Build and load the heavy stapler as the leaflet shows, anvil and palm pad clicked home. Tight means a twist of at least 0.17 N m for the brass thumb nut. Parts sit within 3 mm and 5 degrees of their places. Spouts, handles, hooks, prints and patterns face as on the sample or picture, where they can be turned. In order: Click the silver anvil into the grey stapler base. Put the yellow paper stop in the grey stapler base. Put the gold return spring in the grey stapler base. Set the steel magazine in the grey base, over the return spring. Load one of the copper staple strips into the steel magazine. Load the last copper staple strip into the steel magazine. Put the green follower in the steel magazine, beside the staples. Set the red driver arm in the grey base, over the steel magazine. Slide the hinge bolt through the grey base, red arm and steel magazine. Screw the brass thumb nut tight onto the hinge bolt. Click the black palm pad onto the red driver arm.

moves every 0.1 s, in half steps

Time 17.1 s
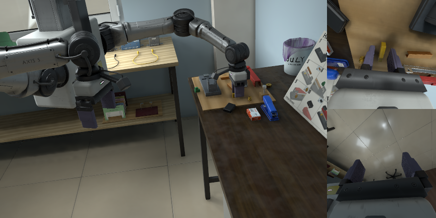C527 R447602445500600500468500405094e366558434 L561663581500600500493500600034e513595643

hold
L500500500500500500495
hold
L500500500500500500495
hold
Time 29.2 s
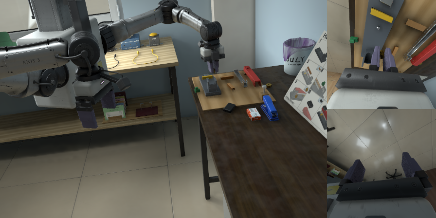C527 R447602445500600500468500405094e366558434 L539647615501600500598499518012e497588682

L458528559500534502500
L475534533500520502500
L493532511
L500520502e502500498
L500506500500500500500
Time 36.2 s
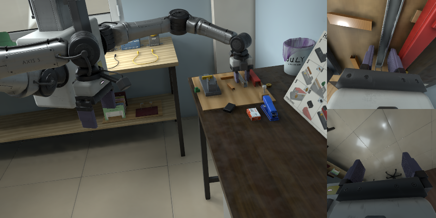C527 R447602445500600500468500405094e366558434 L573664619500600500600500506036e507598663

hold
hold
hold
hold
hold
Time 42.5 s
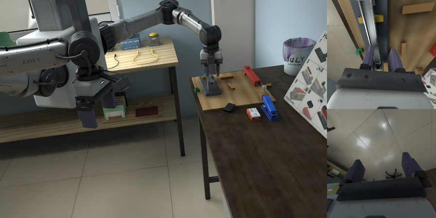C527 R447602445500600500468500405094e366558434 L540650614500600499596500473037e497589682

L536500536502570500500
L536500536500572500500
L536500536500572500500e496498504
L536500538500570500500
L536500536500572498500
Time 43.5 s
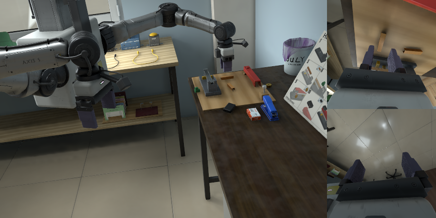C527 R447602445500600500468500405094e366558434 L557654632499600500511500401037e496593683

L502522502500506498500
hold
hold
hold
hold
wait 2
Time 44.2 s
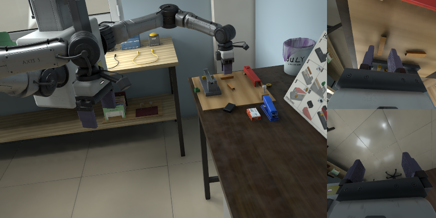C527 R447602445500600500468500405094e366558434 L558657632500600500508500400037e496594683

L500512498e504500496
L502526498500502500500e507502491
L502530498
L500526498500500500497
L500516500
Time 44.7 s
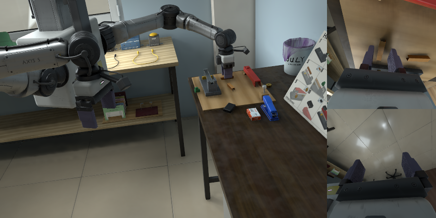C527 R447602445500600500468500405094e366558434 L558662632500600500508500400037e497596682

hold
hold
L500500500500500500497
hold
L498500500500500500497
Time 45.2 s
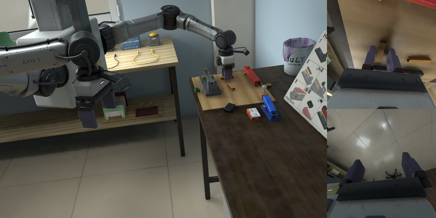C527 R447602445500600500468500405094e366558434 L558663632500600500508500400031e497596682

hold
L500498500500500500497
hold
L502500500500500500497
hold
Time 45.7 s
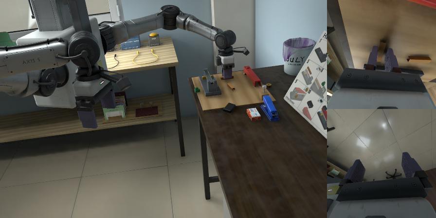C527 R447602445500600500468500405094e366558434 L558663632500600500508500400022e497596682

L500500500500500500497
hold
L500500500500500500497
hold
L500500500500500500497
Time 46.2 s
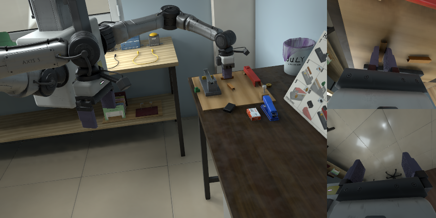C527 R447602445500600500468500405094e366558434 L558663632500600500508500400016e497596682

hold
L500500500500500500497
hold
L500498500
L498482500500500500497
L496464500500494500500
L488458499500476500500
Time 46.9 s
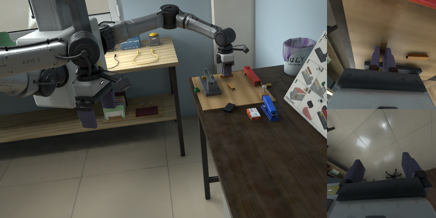C527 R447602445500600500468500405094e366558434 L557659632500600500509500400013e496595683

L477462496500456500500
L467472493500440500500
L461480494500432502500e488486515
L461484494500430502500e486484516
L463482494500428500500
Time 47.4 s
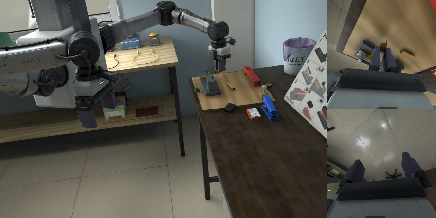C527 R447602445500600500468500405094e366558434 L549652630500600500560500420013e492591688

L463482494500428500500
L463482494500428500500
L461484494500428502500
L463484494500430502500
L467486493500438500500e489492511
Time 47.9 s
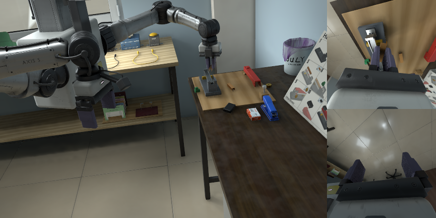C527 R447602445500600500468500405094e366559434 L538647629500600500597500475013e488590692

L471490495500448500500e489492511
L481504496500464500500e495500507
L490516499500478500500e498506502
L496512498
L498504500
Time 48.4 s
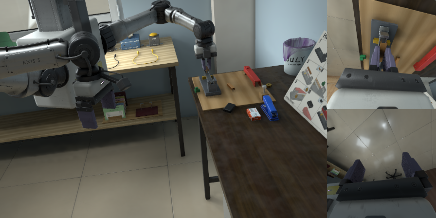C527 R447602445500600500468500405094e366558434 L534648628500600500600500505013e487590694

hold
hold
hold
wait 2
L502504500499498510500
L502508498498498520500
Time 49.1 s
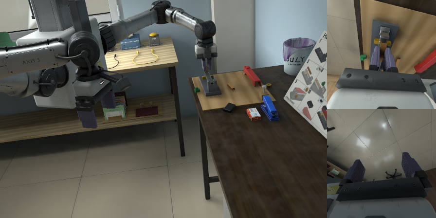C527 R447602445500600500468500405094e366558434 L534649628495600500600505506013e487590693

L502508496498500522500
L502508498500500518500
L500512500499500510500
L500512500
L502508500
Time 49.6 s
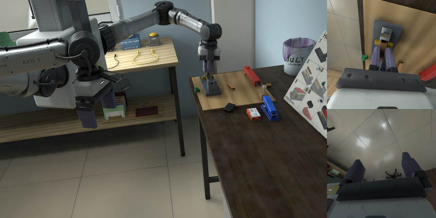C527 R447602445500600500468500405094e366558434 L534651627484599499599516506013e490591690

hold
L502500500501500494500
L500500500501500488500
L498502500500500486500
L500502500500500486500
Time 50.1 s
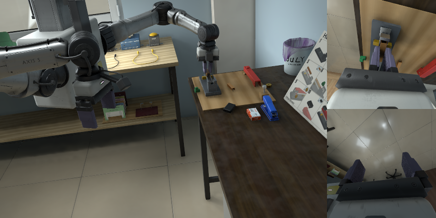C527 R447602445500600500468500405094e366558434 L534652627493600499600507506013e489592691

L500504500500500486500
L498508502501500488500
L496508504
L499504506
L501504506
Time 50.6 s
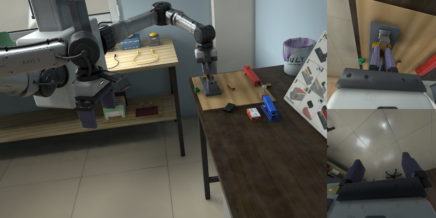C527 R447602445500600500468500405094e366558434 L534653628499600500600501506013e487592693

hold
L500502500
hold
hold
L500502500500500500508
hold
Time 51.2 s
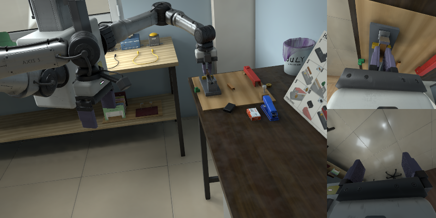C527 R447602445500600500468500405094e366558434 L534653628499600500600501506013e487592694

hold
hold
L502492498500500500517
L507476493500498500500
L524474477500496498500e520480476
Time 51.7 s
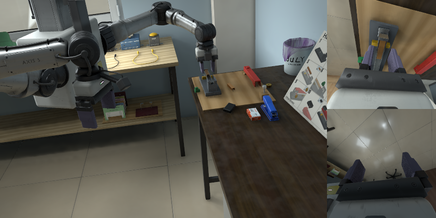C527 R447602445500600500468500405094e366558434 L535651627499600500600501507038e488592693

L547488453500492500500
L565498433500488500500
L572500424500486500500
L569506428500486498500
L561516435500486498500
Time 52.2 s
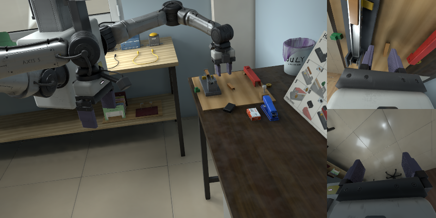C527 R447602445500600500468500405094e366558434 L553651609500600500598500518038e501589674

L545528453500490500500
L524534475
L507528493
L500514502
Le500494500
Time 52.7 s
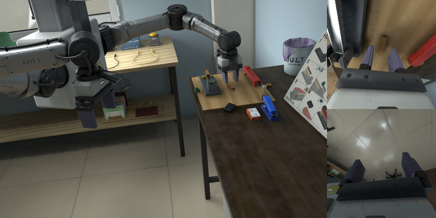C527 R447602445500600500468500405094e366559434 L557657605499600500598501521038e506593665

hold
hold
hold
hold
L500500500
hold
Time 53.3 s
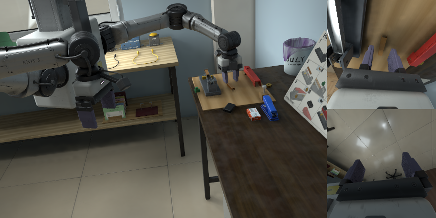C527 R447602445500600500468500405094e366558434 L557657605500600500598500521038e506592665

hold
L500514500
L502526500
L502530498
L500526498
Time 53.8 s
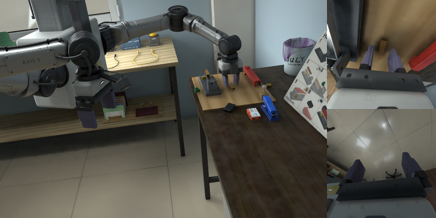C527 R447602445500600500468500405094e366558434 L558662604500600500598500521038e506594664

L500516500
hold
hold
L500500500500500500497
hold
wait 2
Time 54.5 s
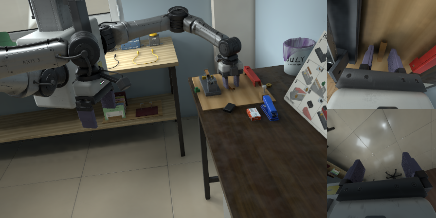C527 R447602445500600500468500405094e366558434 L558663604500600500598500521035e507595664

L500500500500500500497
hold
L500500500500500500497
hold
L500500500500500500497
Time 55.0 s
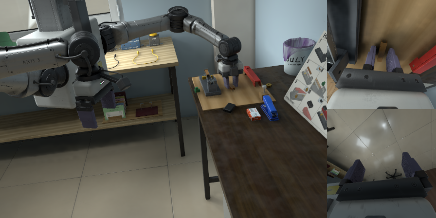C527 R447602445500600500468500405094e366558434 L558663604500600500598500521029e507595664

hold
L500500500500500500497
hold
L500500500500500500497
hold
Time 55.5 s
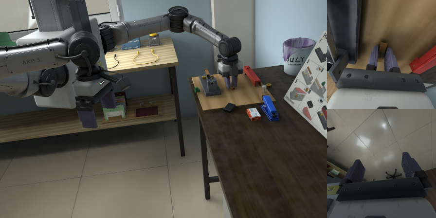C527 R447602445500600500468500405094e366558434 L558663604500600500598500521020e507595664

L500500500500500500497
hold
L500500500500500500497
hold
L500500500500500500497
hold
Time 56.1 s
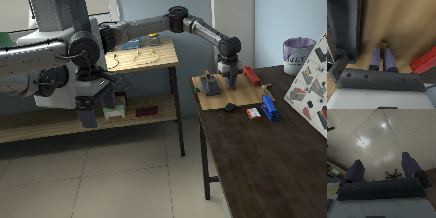C527 R447602445500600500468500405094e366558434 L558663604500600500598500521013e507595664

L500496500500500500497
L500480500
L498460500
L496434502500502500500
L487418505500504500500e488460519
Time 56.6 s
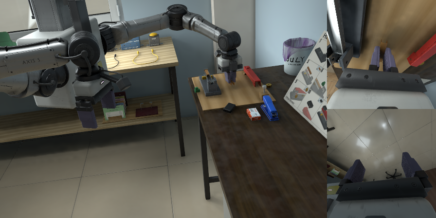C527 R447602445500600500468500405094e366558434 L557655605500600500598500521013e506592666

L456436517500510500500e476460541
L423464530500514500500
L409486536500516500500
L415498531500516500500
L442512520500512502500
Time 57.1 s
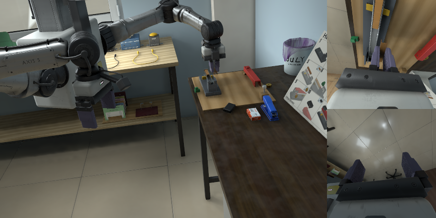C527 R447602446500600500468500405094e366558434 L539645612501600500600499508013e497587681

L469520509500506502500
L488516503
hold
hold
hold
hold
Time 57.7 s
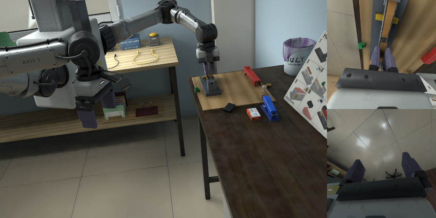C527 R447602445500600500468500405094e366558434 L535648613500600500600500506013e495589683

hold
hold
L500504500499502510500
L500508498500502518500
L502508498500500520500
L502508498498500516500
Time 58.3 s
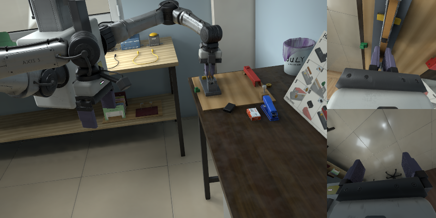C527 R447602445500600500468500405094e366558434 L535649613487599499599513505013e497589681

L500510498499500510500
L500512500
L502508500
L504504500
L502502500499500494500
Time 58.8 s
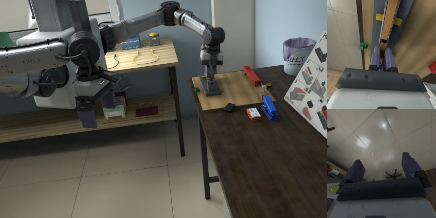C527 R447602445500600500468500405094e366558434 L535651612485599499599515505013e498591680

L500500500501500488500e495490507
L498500500500500486500
L500502500500500486500
L498506502500500486500
L496506500501500488500
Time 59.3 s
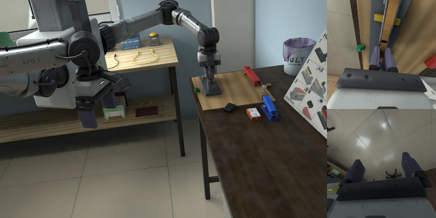C527 R447602445500600500468500405094e366558434 L535652613498600500600502505013e496590682

L496506504
L499504506500500498500
L501504506
L500504502
hold
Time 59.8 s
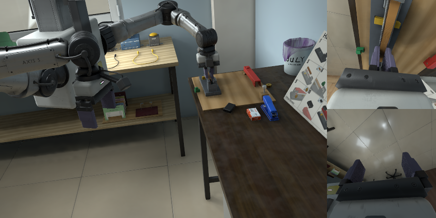C527 R447602445500600500468500405094e366558434 L535653614500600500600500505013e496590683

L500502500
hold
hold
L500502500500500500508
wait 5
L500488500500502500500
